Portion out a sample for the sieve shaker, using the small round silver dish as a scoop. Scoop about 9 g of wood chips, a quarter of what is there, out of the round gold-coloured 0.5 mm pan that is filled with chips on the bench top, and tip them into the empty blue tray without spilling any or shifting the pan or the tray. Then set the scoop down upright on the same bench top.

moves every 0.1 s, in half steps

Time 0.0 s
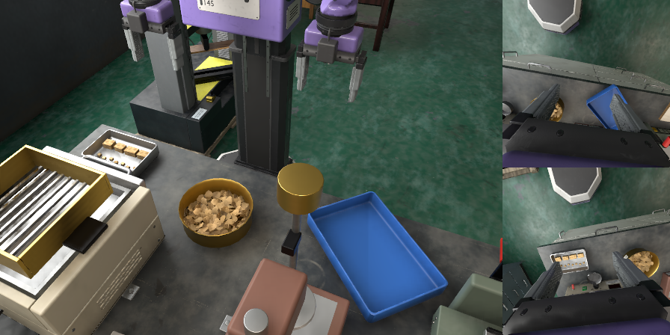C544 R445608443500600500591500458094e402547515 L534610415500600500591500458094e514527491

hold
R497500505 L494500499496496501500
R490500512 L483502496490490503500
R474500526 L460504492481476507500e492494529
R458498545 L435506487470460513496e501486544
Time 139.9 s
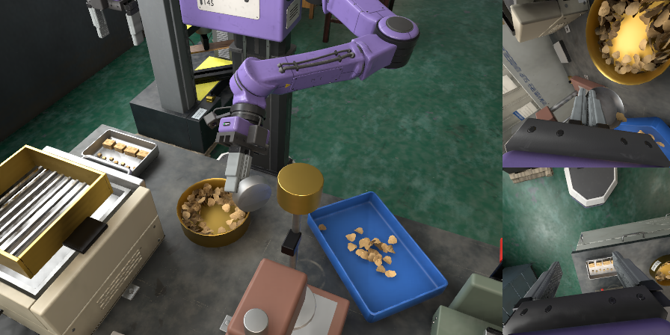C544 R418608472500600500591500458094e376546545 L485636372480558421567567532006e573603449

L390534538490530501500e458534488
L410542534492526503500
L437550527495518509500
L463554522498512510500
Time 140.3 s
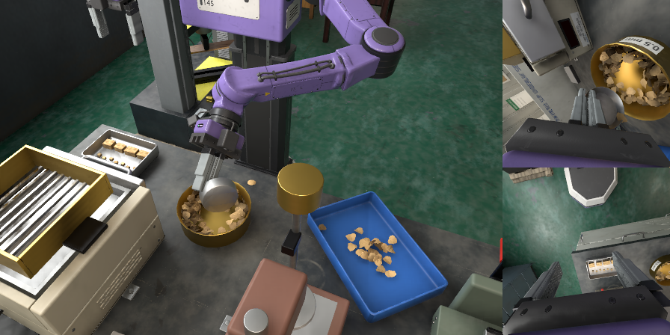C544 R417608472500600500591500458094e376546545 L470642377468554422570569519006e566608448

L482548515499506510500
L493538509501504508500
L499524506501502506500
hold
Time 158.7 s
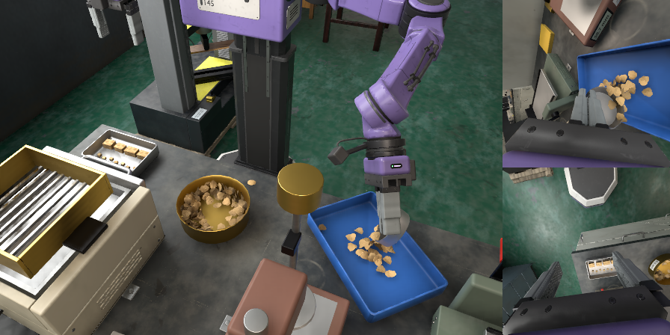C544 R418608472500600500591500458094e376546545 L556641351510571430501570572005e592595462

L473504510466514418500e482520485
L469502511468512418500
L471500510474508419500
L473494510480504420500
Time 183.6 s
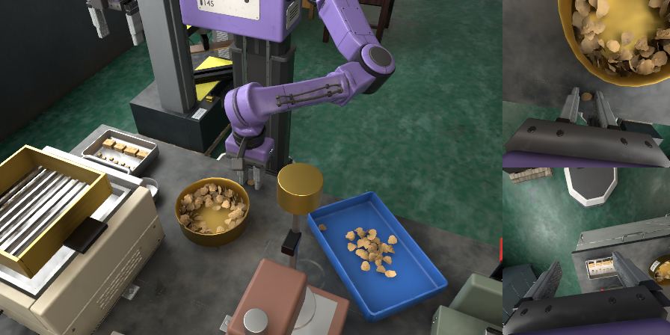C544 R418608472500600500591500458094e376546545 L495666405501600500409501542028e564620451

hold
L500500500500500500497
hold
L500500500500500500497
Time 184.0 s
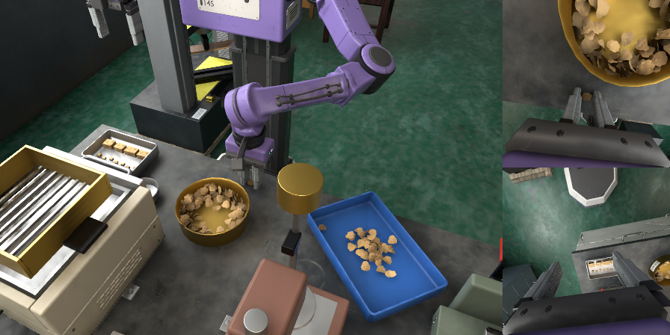C544 R418608472500600500591500458094e376546545 L495666405501600500409501542022e564620451

hold
L500500500500500500497
hold
L500500502500500500497
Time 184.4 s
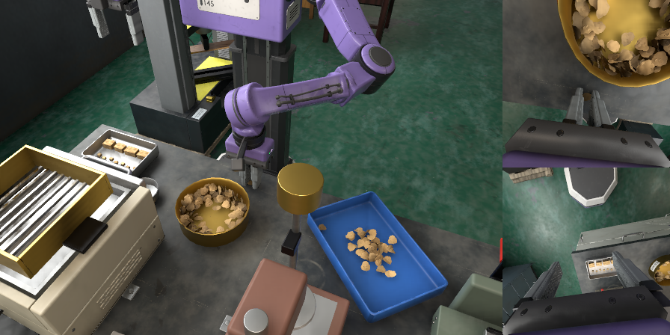C544 R418608472500600500591500458094e376546545 L495666405501600500409500542013e564620451

hold
L500500502500500500497
L500500500
L500500500500500500497
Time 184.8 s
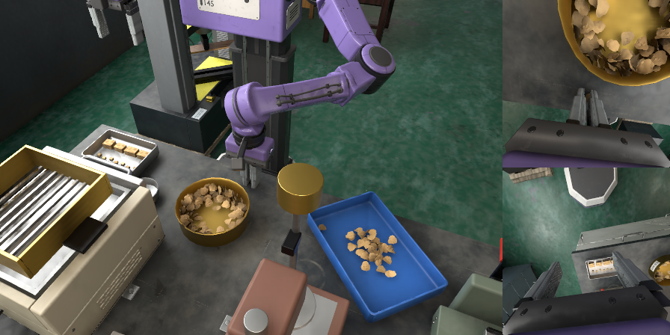C544 R418608472500600500591500458094e376546545 L495666406501600500409500542010e565620451

hold
L500500500500500500497
hold
L500498500
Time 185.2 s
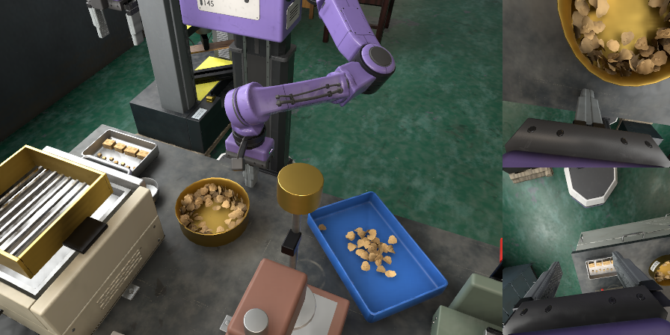C544 R418608472500600500591500458094e376546545 L495666406501600500409500542000e565620451

L500492500
L500480500
L500464500
L500446500
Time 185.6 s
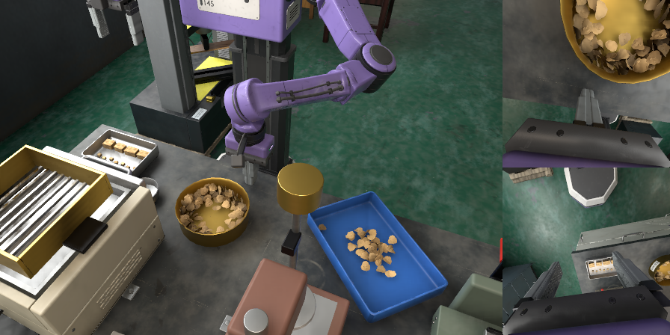C544 R418608472500600500591500458094e376546545 L495663406501600500409500542000e565618451

L500434500
L500430500
L500440500
L500456500
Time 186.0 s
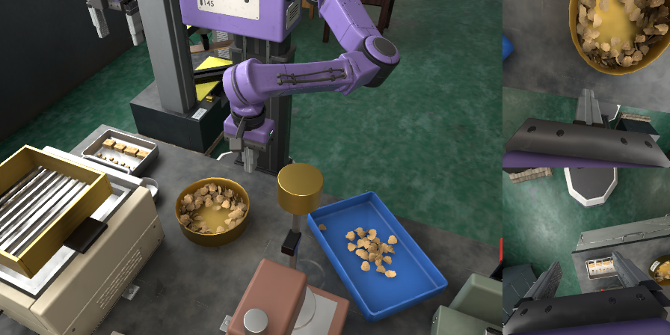C544 R418608472500600500591500458094e376546545 L495653405500600500409500542000e565613449

L500474500
hold
hold
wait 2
L493498493
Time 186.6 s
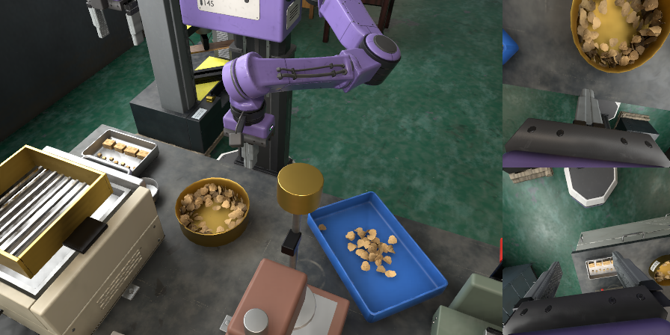C544 R418608472500600500591500458094e376546545 L495650405501600500409500542000e565612448

L483496480
L468494460498500502500
L451492441e432494480
L436494423e405490476
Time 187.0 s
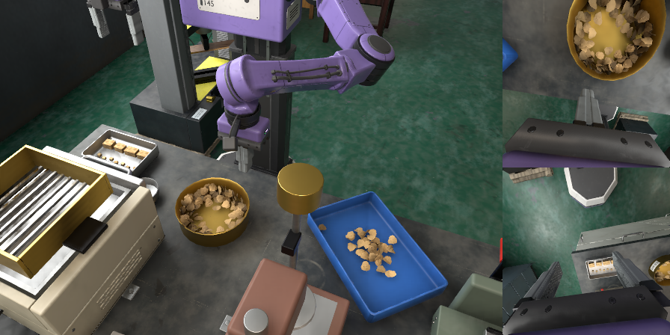C544 R418608472500600500591500458094e376546545 L492650402500600500409500542000e560611446

L429498414
L427506414
L434516421
L446532437
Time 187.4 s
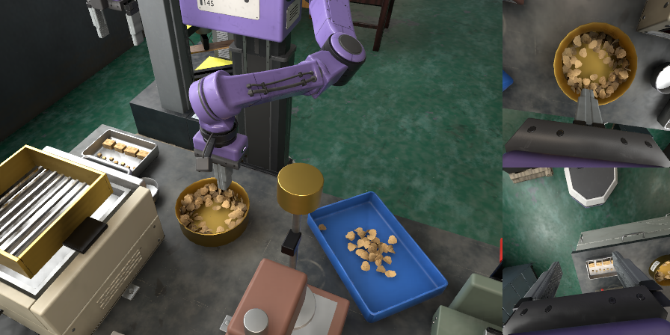C544 R418608472500600500591500458094e376546545 L481650389500600501409499542000e542608443

L461548455
L475558469
L485558480
L490550487
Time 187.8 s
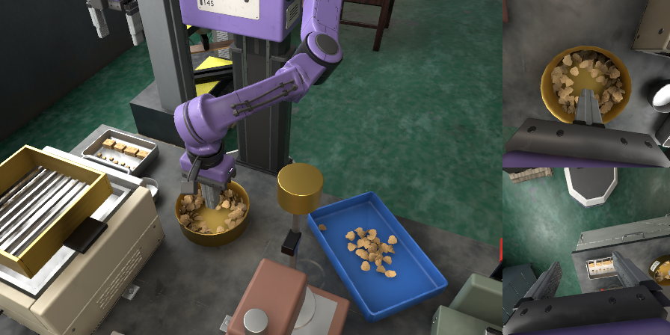C544 R418608472500600500591500458094e376546545 L475658382500600500409500542000e531608444

L493538493500500500534
hold
L498510498
hold
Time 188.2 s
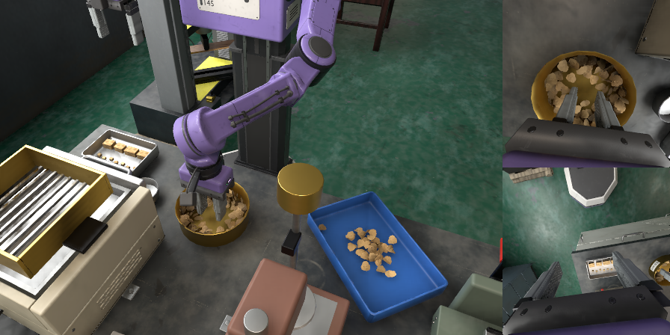C544 R417608472500600500591500458094e376546545 L474662381500600500409500542034e529609445

hold
hold
L506492499
L512484498498498500500
L523476493
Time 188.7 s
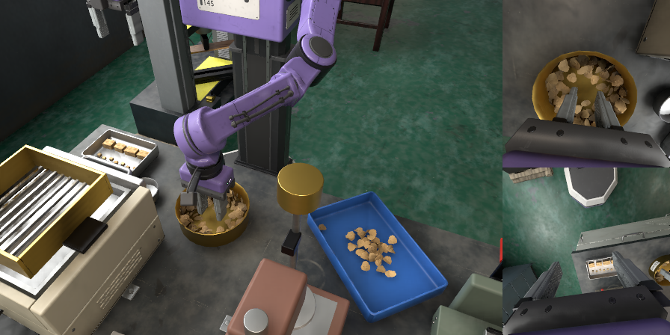C544 R417608472500600500591500458094e376546545 L475662381500600500409500542034e529609445

L535472489
L544478483
L550486480
L546494481
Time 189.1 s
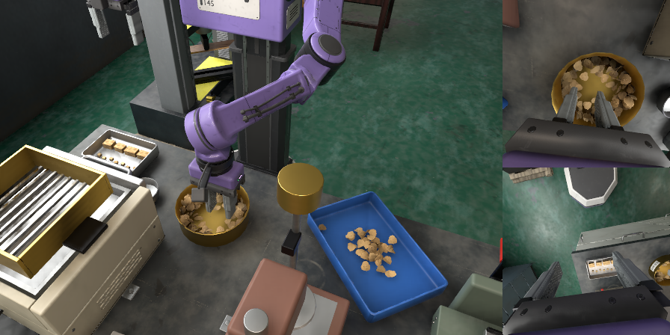C544 R418608472500600500591500458094e376546545 L480658379500600499409500541034e534608444

L538498484
L530498487
L523500491
L517500493
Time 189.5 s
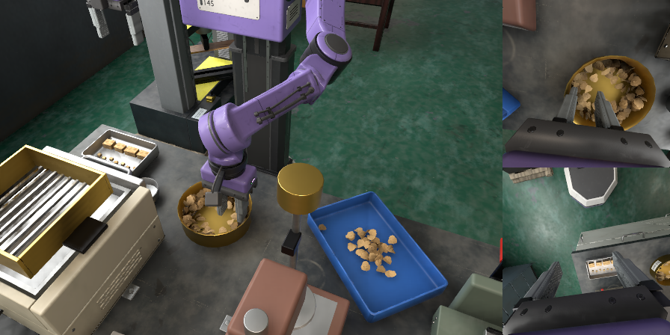C544 R418608472500600500591500458094e376546545 L486658376499600499409500541034e537607443

L512500496
hold
L502498500
L494494503
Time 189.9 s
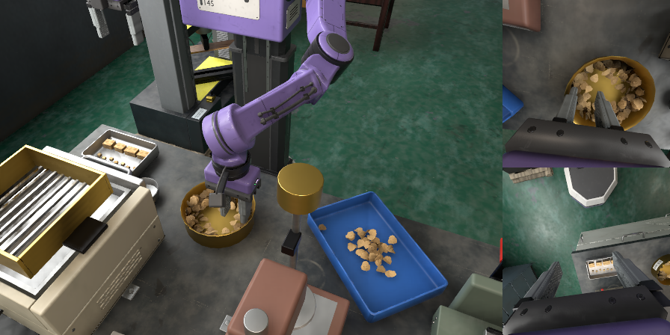C544 R418608472500600500591500458094e376546545 L487658376500600499409500541034e538607443

L487486506
L481468509
L481450509e491484497
L485444506
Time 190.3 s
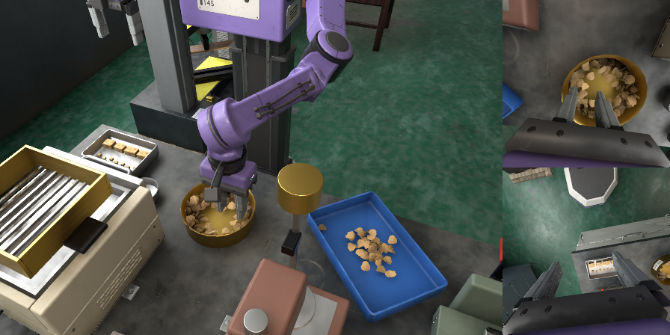C544 R418608472500600500591500458094e376546545 L485655377500600499409500541034e537606443

L491450505
L494468503
L498482502
hold
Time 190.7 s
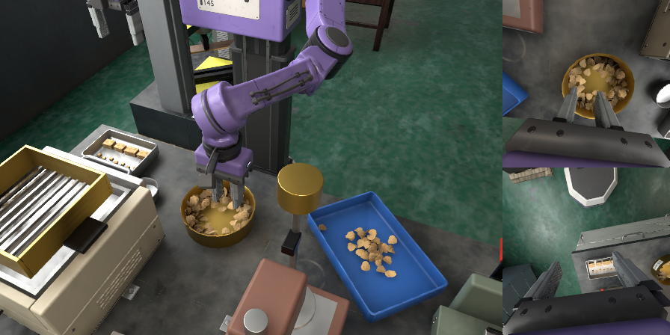C544 R418608472500600500591500458094e376546545 L484648377500600499409500541034e536603442

hold
hold
L503494508500500500503
L508486515500500500511
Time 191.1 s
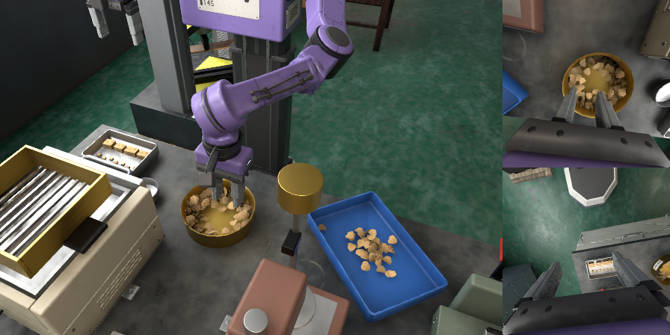C544 R417608472500600500591500458094e376546545 L484647378500600499409500541045e537603442

L519472532
L531460548502502500511
L545450570
L555446587502502500510
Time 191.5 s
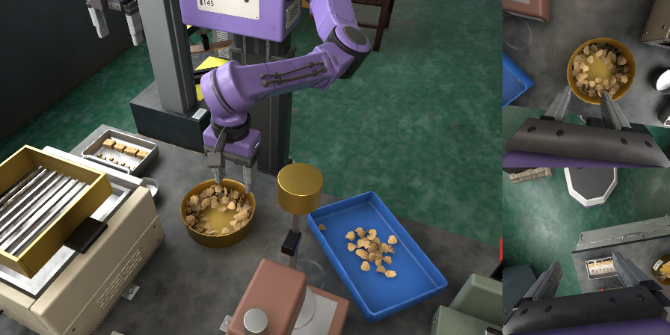C544 R417608472500600500591500458094e376546545 L488641385500600499409500542066e546603442

L564448604
L572454615502500500510
L577464624
L582472631504500499509e624488548
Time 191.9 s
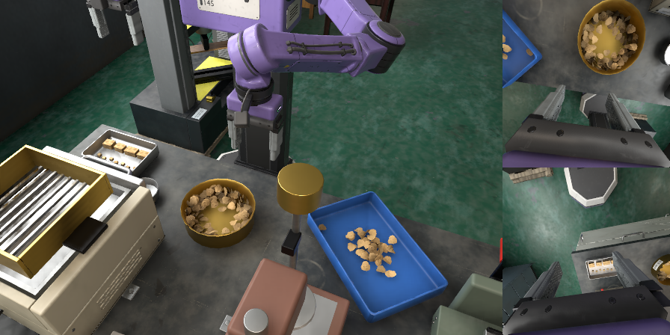C544 R418608472500600500591500458094e376546545 L499634402499600499409500542085e565603446

L582478633e626476558
L582480633504500499507e617468564
L575482624e607464567
L567484609e591466565
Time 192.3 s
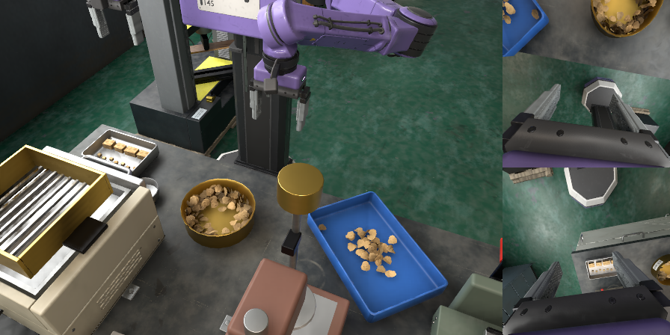C544 R418608472500600500591500458094e376546545 L510632419499600499409499542092e583599455

L551488583e566470553
L535492559
L521496535
hold
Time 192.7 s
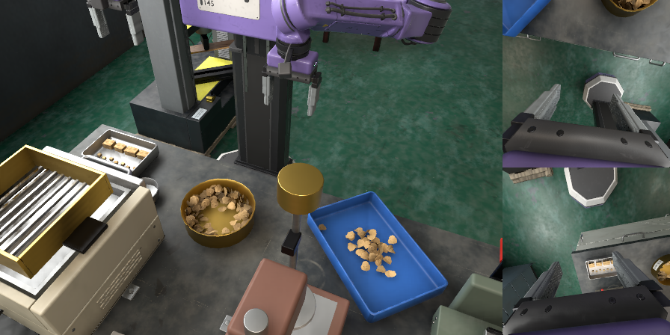C544 R418608472500600500591500458094e376546545 L517630431499600500409499542092e592595462

hold
hold
hold
hold
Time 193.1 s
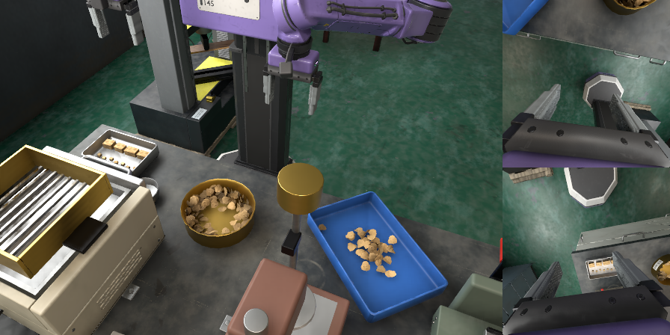C544 R418608472500600500591500458094e376546545 L518630431499600501409499542092e593595463

hold
hold
hold
hold
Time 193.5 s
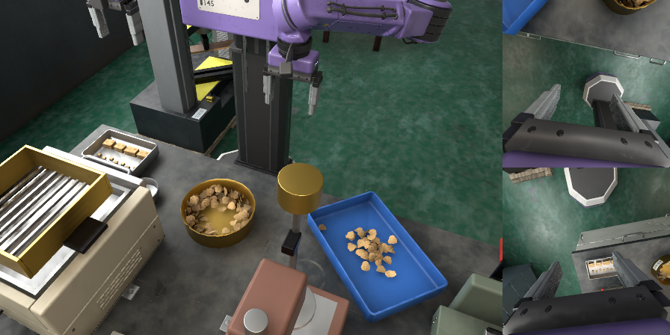C544 R418608472500600500591500458094e376546545 L518630431499600501409499542092e593595463

done
